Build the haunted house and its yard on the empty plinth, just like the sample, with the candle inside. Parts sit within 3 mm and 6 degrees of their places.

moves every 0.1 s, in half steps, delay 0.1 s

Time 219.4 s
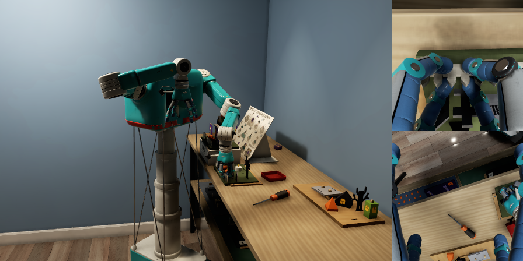C514 R488577616500600500582500557126t500427623i572500623m500572623r428500623e421540596 L539656658502600502419500558019t500516623i516500623m500484623r483500623e550585727

L500426500m500497500
L500402500t500501500i501500500
L498382500e534444499
L498374500e530436495
L500376500
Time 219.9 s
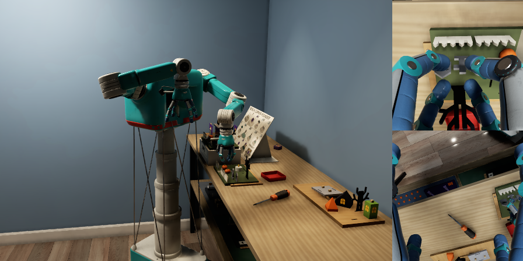C514 R488577616500600500582500557126t500427623i572500623m500572623r428500623e421540596 L539632658502600502419500558026t500519623i520500623m500480623r481500624e557576727

L498380500
L498404502
L498432500
L498464500
L500484500
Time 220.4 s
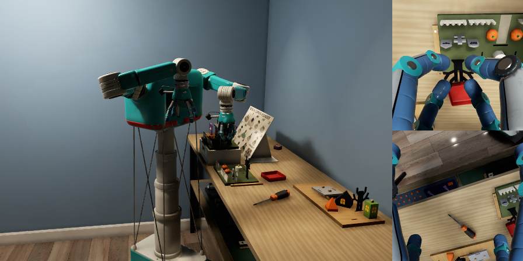C514 R488577616500600500582500557126t500427623i572500623m500572623r428500623e421540596 L539607658502600502419500558026t500519623i520500623m500480623r481500624e561563726

L500496502
hold
hold
hold
Le502488498
Le508466501
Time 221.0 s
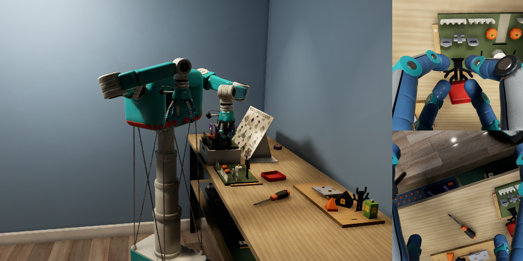C514 R488577616500600500582500557126t500427623i572500623m500572623r428500623e421540596 L539607658502600502419500558026t500519623i520500623m500480623r481500624e561562726

Le508450497
Le506446499
Le502442498
Re498498500 Le498440498
Le494444497
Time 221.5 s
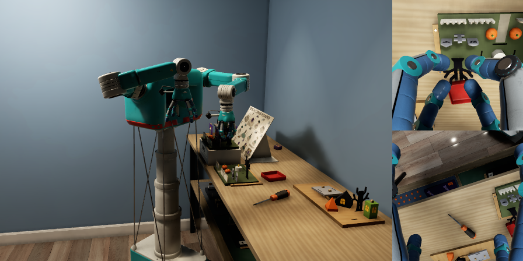C514 R488577616500600500582500557126t500427623i572500623m500572623r428500623e421540596 L539607658502600502419500558026t500519623i520500623m500480623r481500624e562549725

L500496500e490446497
L500494500e492466497
hold
hold
hold
B501500505
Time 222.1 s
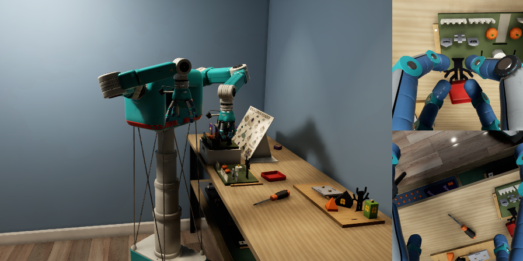C514 R488577616500600500582500557126t500427623i572500623m500572623r428500623e421540596 L539607658502600502419500558026t500519623i520500623m500480623r481500624e561539724

B502500518
R500498502 L500498502 B503500536
B505501551
R504498502 B506503560
L504500500 B506504565
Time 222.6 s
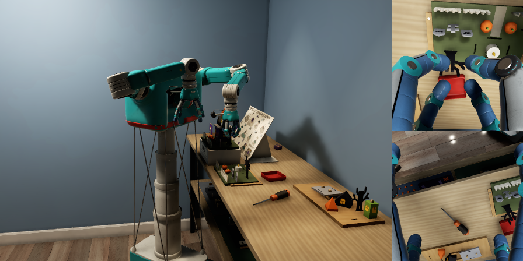C514 R499577618500600500577500564126t500427623i572500623m500572623r428500623e434540592 L546607664502600502414500551026t500519623i520500623m500480623r481500624e562539732

L502498502500498500500 B506506563
B507508553
L498498500 B506511539
B504513523
R496498499 B501514507
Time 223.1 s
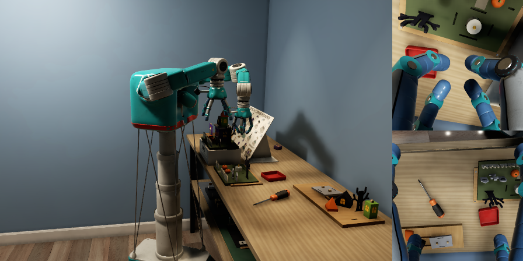C514 R527577626499600500560500580126t500427623i572500623m500572623r428500623e470540586 L562607682501600503404500529026t500519623i520500623m500480623r481500624e562539752

R490496500 L492494498
hold
hold
R502498499 L502500500500502500500
hold
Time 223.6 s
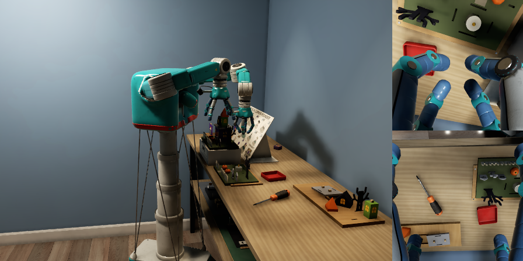C514 R529577626500600500559500581126t500427623i572500623m500572623r428500623e472540585 L563607682501600503404500528026t500519623i520500623m500480623r481500624e562539752

hold
hold
hold
hold
L500492525 B500500500
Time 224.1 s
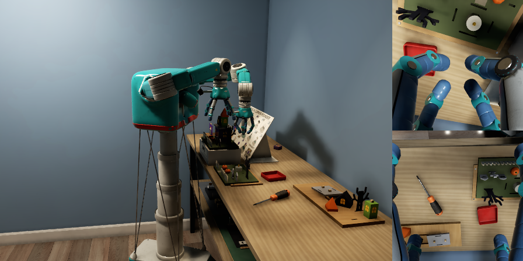C514 R529577626500600500559500581126t500427623i572500623m500572623r428500623e472540585 L563607682501600503404500529026t500519623i520500623m500480623r481500624e563539752

L499482555500502500500
L502476585500504500500
L499468607500506500500
L498464621e526464615
L502464624500504502500e516464623
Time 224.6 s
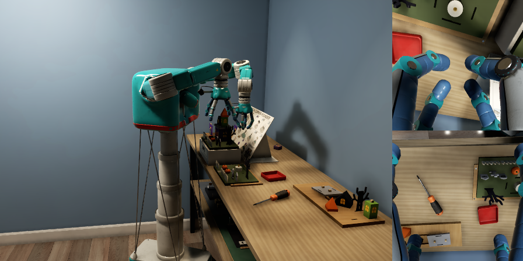C514 R529577625499600500559500581126t500427623i572500623m500572623r428500623e472540585 L564602699502600502405501532026t500519623i520500623m500480623r481500624e569534768

L503466626500506502500e505468625
R500498502 L502466624
L500464623502504500500
L500464623502506500500
L501470626500506502500
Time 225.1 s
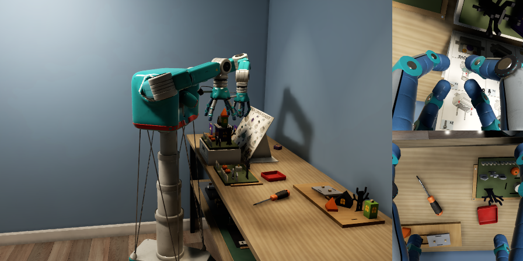C514 R529577626499600500559500581126t500427623i572500623m500572623r428500623e472540585 L565593733501600502406501535026t500519623i520500623m500480623r481500624e569525803

L503478626500506502500
L503490628500506500500
L501500628502506500500e425500616
L501508628502504500500e416504603
L503510628500504502500e405508597
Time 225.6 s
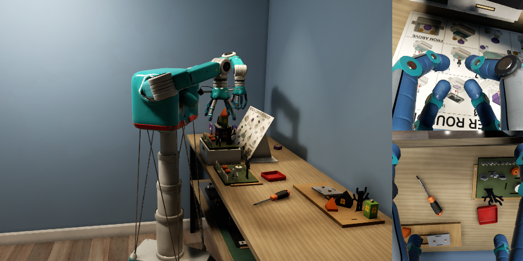C514 R529577626499600500559500581126t500427623i572500623m500572623r428500623e472540585 L566590767501600501409501541026t500519623i520500623m500480623r481500624e554524837

L503512628500506502500e397506587
L501512628500506500500
L501512626500506500500
L503510624500506500500
R498498500 L503510626500506500500
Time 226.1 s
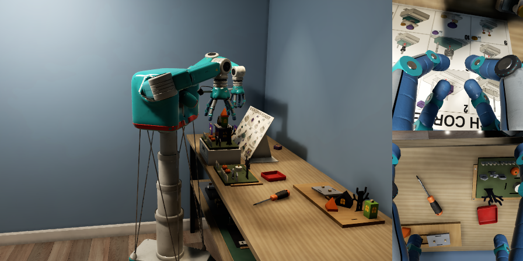C514 R529577626499600500559500581126t500427623i572500623m500572623r428500623e472540585 L567594802501600500411500545026t500519623i520500623m500480623r481500624e526526860

L503512626502506500500
L503512626502506500500
L503512626500506500500e442502511
L503516624500506500500
L502526622
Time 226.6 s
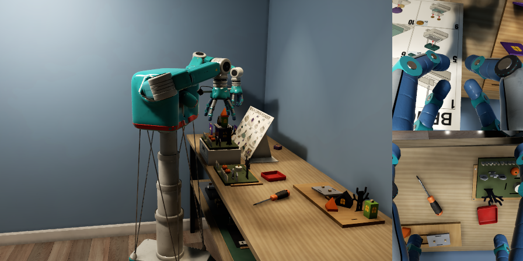C514 R529577626500600500559500581126t500427623i572500623m500572623r428500623e472540585 L569597836500600500413500550026t500519623i520500623m500480623r481500624e505525865

L502548613500504500500
L502566605500506500500
L503574601502506500500
L501576601500504500500
L501576601500504500500
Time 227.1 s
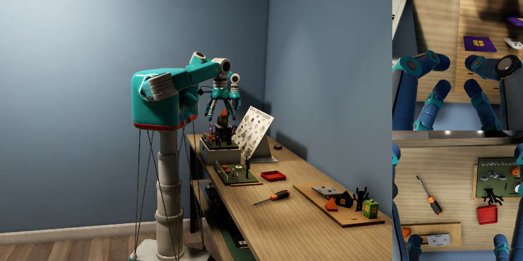C514 R529577626500600500559500581126t500427623i572500623m500572623r428500623e472540585 L570612867500600500415500553026t500519623i520500623m500480623r481500624e505526866

L502574597500506498500
L502570595502506499500
L503564591
L504550571502504500500e558548489
L503534548500504498500
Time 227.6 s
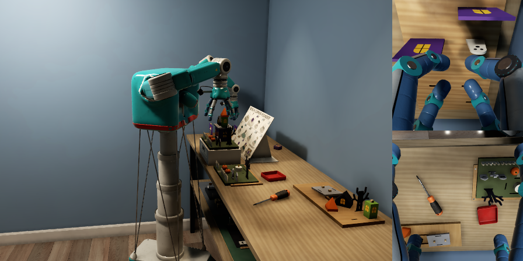C514 R529577626500600500559500581126t500427623i572500623m500572623r428500623e472540585 L571633893500600500417500557026t500519623i520500623m500480623r481500624e523533863

L496518524
hold
hold
hold
L500520500500498502500
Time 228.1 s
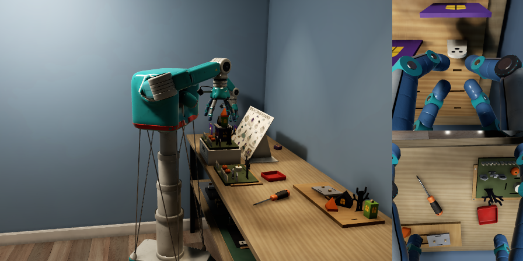C514 R529577626500600500559500581126t500427623i572500623m500572623r428500623e472540585 L571638899501600500418500558026t500519623i520500623m500480623r481500624e528539862

L502542500
L502550500500498500500e517544498
L500546500e504540501
R498496500 L496536499
L498524501
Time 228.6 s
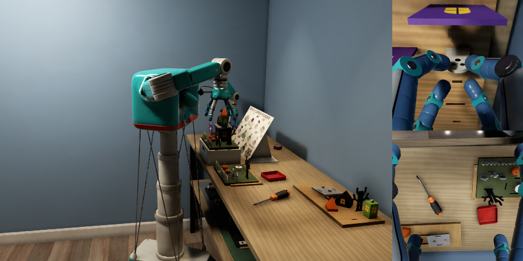C514 R529577626499600500559500581126t500427623i572500623m500572623r428500623e472540585 L571648899500600500418500557026t500519623i520500623m500480623r481500624e531547862

L500512500
hold
hold
hold
Lt500496500i496500500m500504500r505500499
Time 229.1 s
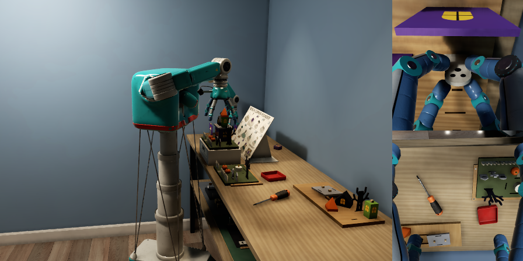C514 R529577625500600500559500581126t500427623i572500623m500572623r428500623e472540585 L571652899500600500417500556026t500519623i520500623m500480623r481500624e532550861

Lt500495500i495500500m500505500r506500499
Lt500495500i495500500
Lt500495500i495500500m500505500r505500500
Lt500495500i495500500m500505500r504500500
Lt500495500i495500500m500505500r504500500
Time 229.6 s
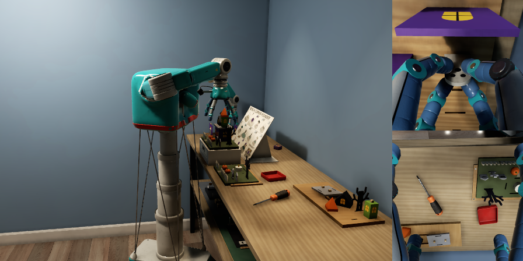C514 R529577626500600500559500581126t500427623i572500623m500572623r428500623e472540585 L571652899500600500417500557016t500514623i515500623m500485623r487500623e532550861

Lt500495500i494500500m500505500r505500500
Lt500499500i494500500m500505500r501500500
Lt500499499i497500499m500502499r501500499
Lt500495497i493500496m500507496r507500496
Lt500490495i489500493m500512493r513500493
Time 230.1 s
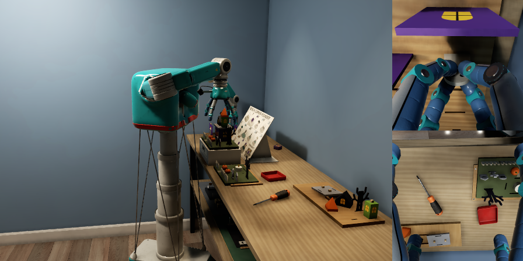C514 R529577626500600500559500581126t500427623i572500623m500572623r428500623e472540585 L571651899500600500417500556008t500510624i510500624m500489624r489500624e532550861

Lt500488494i485500491m500515491r516500491
L498494500t500490494i486500491
L498476500
L499450496
L500420482
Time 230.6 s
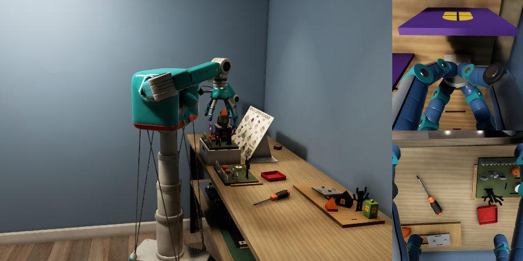C514 R529577626499600500559500581126t500427623i572500623m500572623r428500623e472540585 L571650899500600500418500557004t500508623i508500623m500491623r491500623e531548862

L501400463
L500398438
L501402418
L502408406
L501414400
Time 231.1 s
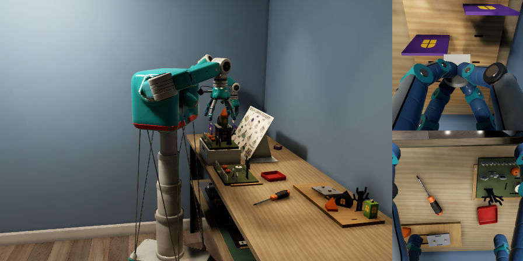C514 R529577626499600500559500581126t500427623i572500623m500572623r428500623e472540585 L572625886500600500418500557004t500508623i508500623m500491623r491500623e517529864

L502418396
L500418395
L500418395
L500420395
L499432391
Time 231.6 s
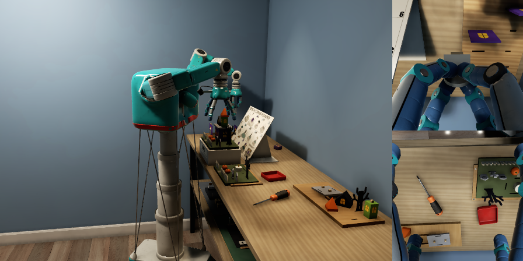C514 R529577626499600500559500581126t500427623i572500623m500572623r428500623e472540585 L572602858500600501418500557004t500508623i508500623m500491623r491500623e505520863

L498448387
L496466378
L496480371
L494486369
L493486367
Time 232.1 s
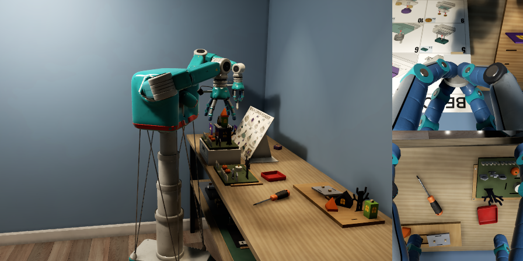C514 R529577626500600500559500581126t500427623i572500623m500572623r428500623e472540585 L571590826500600500418500557004t500508623i508500623m500491623r491500623e510521863

L490486368
L488486370
L486486369
L484486369
L482486370
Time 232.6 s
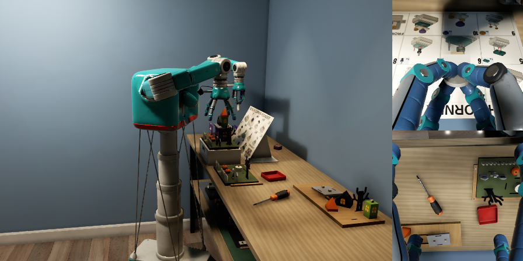C514 R529577626500600500559500581126t500427623i572500623m500572623r428500623e472540585 L568587790500600500418500557004t500508623i508500623m500491623r491500623e537531855

L478486369e605516398
L473488370500500500500t500491495m499514492e595512387
L471494372m499514492e583514378
L468510375i487501492m499514492e568516372
L463526378i487501492m499514492r514501492e551516370
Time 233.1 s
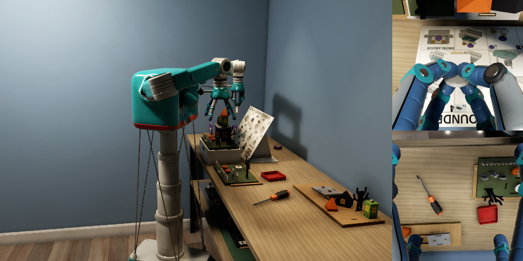C514 R529577625500600500559500581126t500427623i572500623m500572623r428500623e472540585 L561584754500600501418499557004t500508623i508500623m500491623r491500623e564536827

L458534381i487501492m499514492r514501492
L456540391i487501492m498514492r514501492
L462554411i487501492m498514492r514501492
L470570437i487501492m498514492r514501492
L474594455i487501492m498514492r514501492
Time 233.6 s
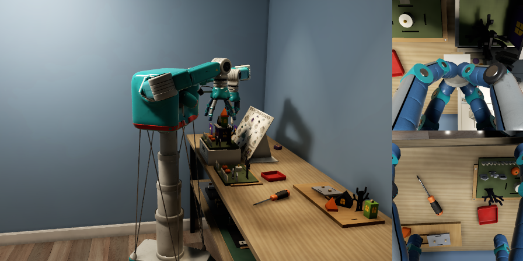C514 R529577625500600500559500581126t500427623i572500623m500572623r428500623e472540585 L551595724499600501418499557004t500508623i508500623m500491623r491500623e573543793

L474612461i487501492m498514492r514501492
L474622463i487501492m498514492r514501492
L475620465499502498500i487501492m498514492r514501492
L475616467i487501492m498514492r514501492
L476608472i487501492m498514492r514501492
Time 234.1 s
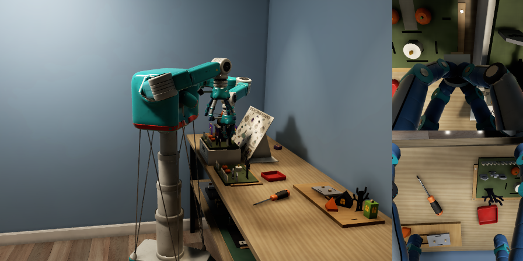C514 R529577625499600500559500581126t500427623i572500623m500572623r428500623e472540585 L545625713500600500418499557004t500508623i508500623m500491623r491500623e572562779

L482580481i487501492m498514492r514501492
L492550490i487501492m498514492r514501492e489526485
L497524497i487501492m498514492r514501492
L496510499i487501492m498514492r514501492
L498504500i487501492m498514492r514501491
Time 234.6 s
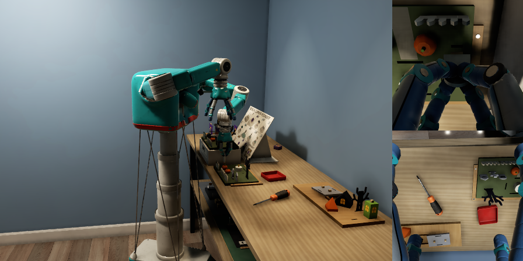C514 R529577626499600500559500581126t500427623i572500623m500572623r428500623e472540585 L541645708500600500418500557004t500508623i508500623m500491623r491500623e568573773

L500502500i487501492m498514492r515501491
Li487501492m498514492r514501492
Li487501492m498514492r514501492
Li487501492m498514492r514501492
Li487501492m498514492r514501492
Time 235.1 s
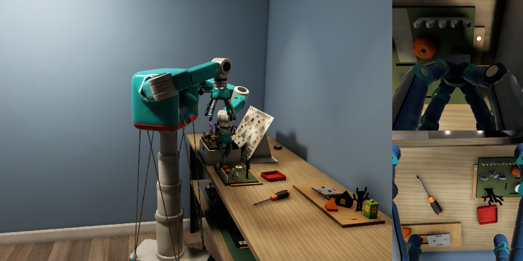C514 R529577625499600500559500581126t500427623i572500623m500572623r428500623e472540585 L541646708500600500418500557004t500508623i508500623m500491623r491500622e567574773

Lt499491495i487501492m498514492r514501492
L498500501t499491495i487501492m498514492r514501492
L496504501501500502500t499491495i487501492m498514492r514501492
L496508499t499491495i487501493m498514492r514501492
L498508500t499491495i487501493m498514492r514501492
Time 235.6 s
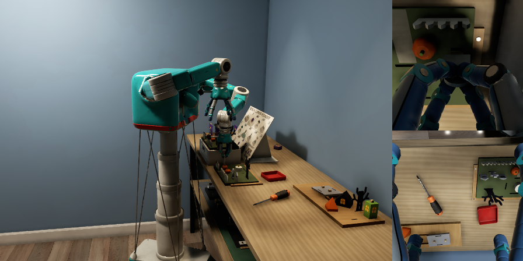C514 R529577626499600500559500581126t500427623i572500623m500572623r428500623e472540585 L541647708499600500418499557004t500508623i508500623m500491623r491500622e567575773

L498508501t499491495i487501493m498514492r514501492
L498508501t499491495i487501492m498514492r514501492
L500508500t499491495i487501492m498514492r514501492
L500508500t499491495i487501492m498514492r514501492
L498508501t499491495i487501492m498514492r514501492
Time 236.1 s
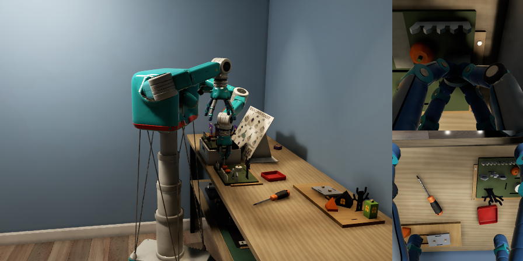C514 R529577626499600500559500581126t500427623i572500623m500572623r428500623e472540585 L541650708499600501418499557004t500508623i508500623m500491623r491500622e566576773

L498506501t499491495i487501492m498514492r514501492
Lt499491495i487501492m498514492r514501492
L498500500t499491495i487501493m498514492r514501492
Lt499491495i487501493m498514492r514501492
Lt499491495i487501493m498513492r514501492
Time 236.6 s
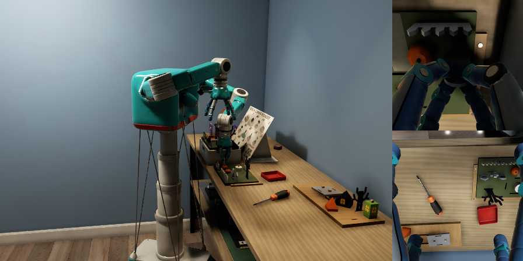C514 R529577626500600500559500581126t500427623i572500623m500572623r428500623e472540585 L541651708499600501418499557004t500508623i508500623m500491623r491500622e566577773

Lt500493496i490501494m498510494r511501494
Lt500498499i497500498m499504498r504500498
Lt500501500i501500500m500499500r499500500
Lt500502500i502500500m500498500r498500500
Lt500503500i503500500m500497500r497500500
